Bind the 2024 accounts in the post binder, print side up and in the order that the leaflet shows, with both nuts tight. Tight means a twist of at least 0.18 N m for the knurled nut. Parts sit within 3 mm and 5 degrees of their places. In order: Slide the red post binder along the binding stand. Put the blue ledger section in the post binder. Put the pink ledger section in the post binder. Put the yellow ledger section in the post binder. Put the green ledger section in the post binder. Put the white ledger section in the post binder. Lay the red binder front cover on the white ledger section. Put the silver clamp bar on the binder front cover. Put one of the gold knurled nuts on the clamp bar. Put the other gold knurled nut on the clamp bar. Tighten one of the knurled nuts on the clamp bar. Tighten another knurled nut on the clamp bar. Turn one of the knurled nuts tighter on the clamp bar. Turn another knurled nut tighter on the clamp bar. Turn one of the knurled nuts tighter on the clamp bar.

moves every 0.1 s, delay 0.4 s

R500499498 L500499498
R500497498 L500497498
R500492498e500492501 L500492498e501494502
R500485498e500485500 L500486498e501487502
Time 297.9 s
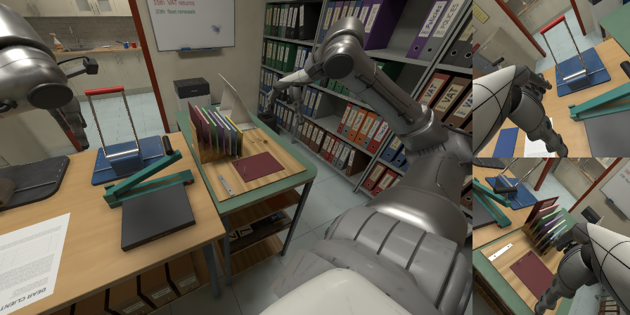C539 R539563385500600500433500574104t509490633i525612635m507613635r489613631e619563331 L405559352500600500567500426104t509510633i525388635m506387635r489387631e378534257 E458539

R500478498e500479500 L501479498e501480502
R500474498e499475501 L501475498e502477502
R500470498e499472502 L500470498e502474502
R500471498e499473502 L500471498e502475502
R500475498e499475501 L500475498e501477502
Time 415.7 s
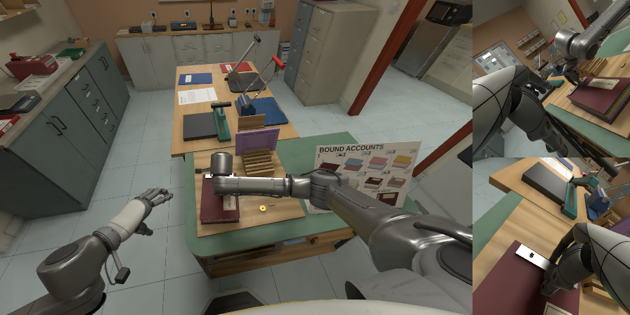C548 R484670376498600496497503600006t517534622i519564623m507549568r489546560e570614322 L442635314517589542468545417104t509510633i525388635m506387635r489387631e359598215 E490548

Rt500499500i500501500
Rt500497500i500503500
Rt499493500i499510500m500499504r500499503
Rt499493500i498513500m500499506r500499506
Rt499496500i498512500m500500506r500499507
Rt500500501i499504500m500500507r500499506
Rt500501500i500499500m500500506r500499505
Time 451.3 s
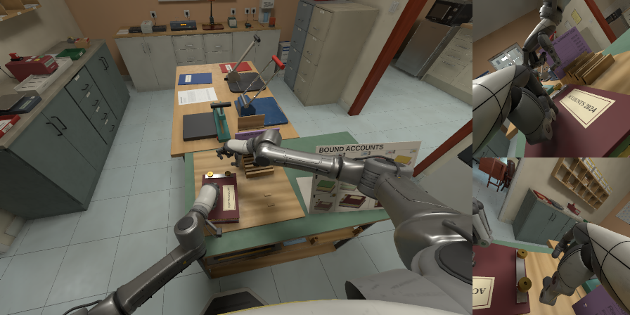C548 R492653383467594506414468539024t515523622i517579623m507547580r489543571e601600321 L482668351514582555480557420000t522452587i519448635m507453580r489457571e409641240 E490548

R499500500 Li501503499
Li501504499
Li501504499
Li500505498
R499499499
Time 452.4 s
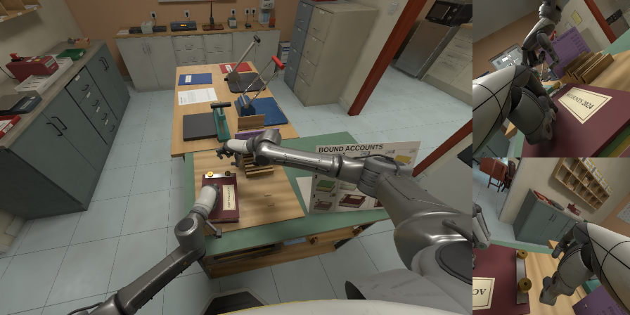C548 R491653383467594505414468539024t515523622i517579623m507547580r489543571e601599322 L482669351514582556480558421000t522452587i518446635m507453580r489457571e410642240 E490548

Rt502517504i500521505m499499516r500499507 Li501507498
Rt508547501i502547500m497531549r499509536
Rt512568486i508561486m497588548r495554557 Li501507498
Rt512562476i511551477m499610515r493601533 Li501506498
Ri509527481m501581484r493601495
Rt504516486i505511490m501532481r496560475
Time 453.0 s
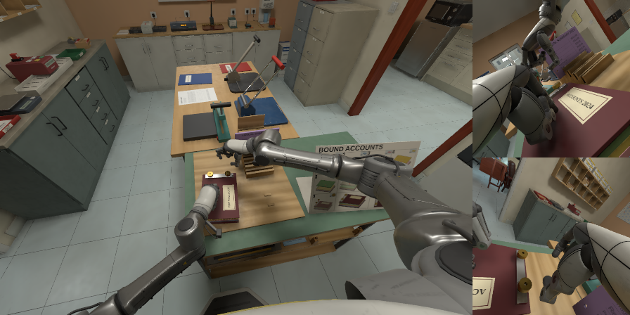C548 R491653383467594505414468539023t515525623i517582625m507546581r489543572e600599322 L482669352514582556480558421000t522452587i518447635m507453580r489457571e410642240 E490548

Rt501504496i501500501m500506495r499519485 Li501507497
Rt499495501i494478519m499476514r500495504
Rt497479500i489444532m499425515r502452523
Rt494460491i491414525m501397479r506404505 Li501506498
Rt494451483i497423509m503420450r507405462 Li501505498
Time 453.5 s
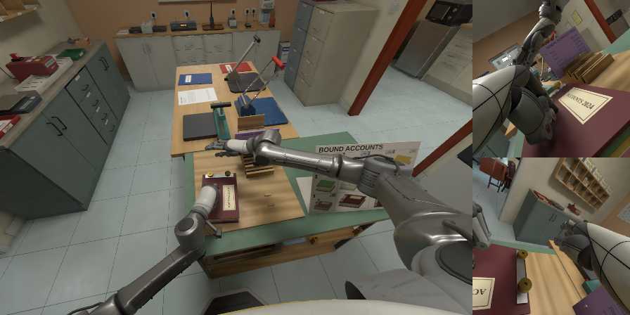C548 R491653383467594505414468539038t530602604i528654606m505658618r481652610e601599322 L482669352514582556480558421000t522452587i518447635m507453580r489457571e410642240 E490548

Ri502453498m502466452r506442445 Li501506498
Rt499487489i502480497m501494478 Li502509497
Rt499495497i500496499m500499493r501498489 Li502512496
Rt500497499i500497499r500500494 Li501509496
R499505500r500500496 Li501509497
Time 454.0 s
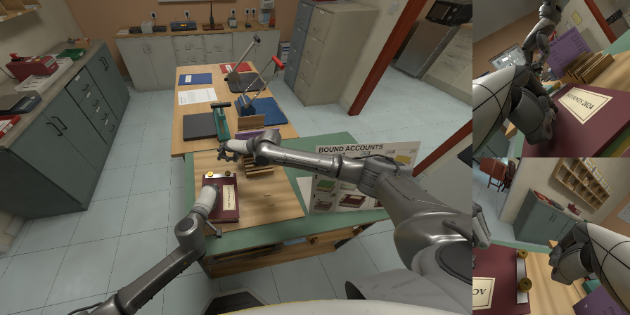C548 R491653383467594505414468539000t524564599i517575639m505553604r487559612e601599322 L482669352514582556480558421000t522452587i518447635m507453580r489457571e410642240 E490548

R498515500500499500500
R498521500i500499500 L499506499i502510496
R498519501500500501500i500499500 Li502509496
R499516500
R500514499
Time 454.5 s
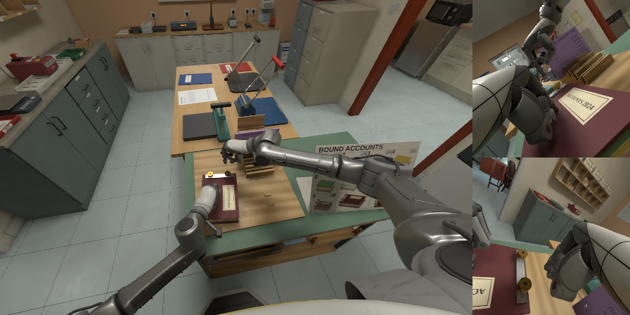C548 R491654383467594505414468539000t523548587i519553635m506547581r489543572e600600322 L482669352514582556480558421000t522452587i518448635m507453580r489457571e410642240 E490548

R500511499 Li500507498
hold
hold
Li502510496
hold
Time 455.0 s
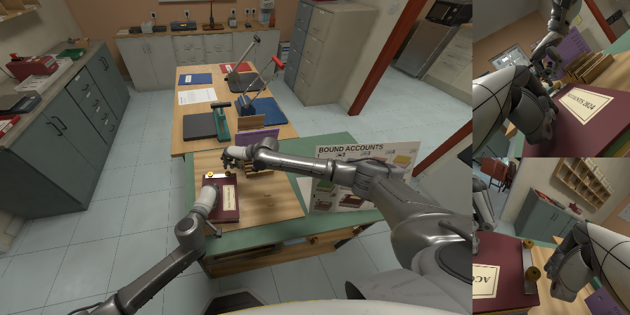C548 R491663384466594505414467539000t522548587i519552635m506547581r489543571e597603322 L482669352514581556480558421000t522452587i519447635m507453580r489457571e410642240 E490548

R504499498
R510499496 Li502510496
R513499493 Li501510495
R511500490
R508500488
R504499488 Li501507497
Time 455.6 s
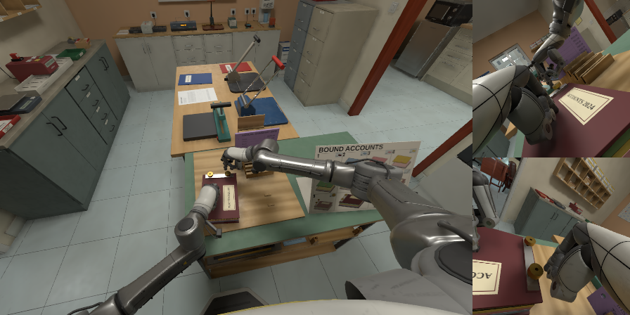C548 R491665384466594505414467539000t522548587i519552634m506547581r489543571e598603321 L482669352515581556480558421000t522452587i519448635m507453580r489457571e410642240 E490548

R501500487
R497500485 Li501508497
R492500484 Li501509496
R487500483 Li502509496
R486499490i499504502 Li502510496
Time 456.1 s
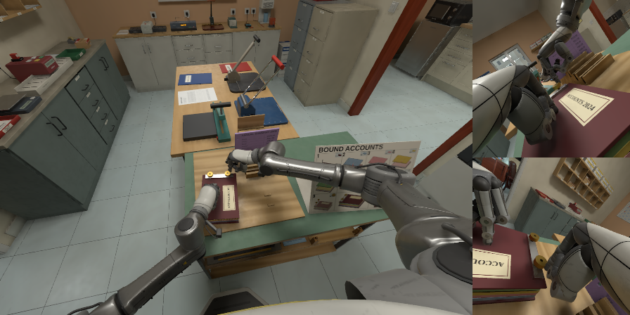C548 R497665380466594506414467539000t522548587i518553635m506547581r489543571e603603317 L482669352514581556480558421000t522452587i519449634m507453580r489457571e410642239 E490548

R486500496 Li502510496
R486500500i499508503
R487500503i498512505 Li502512495
R490500508i497514505
R493499512i497514505 Li501512495
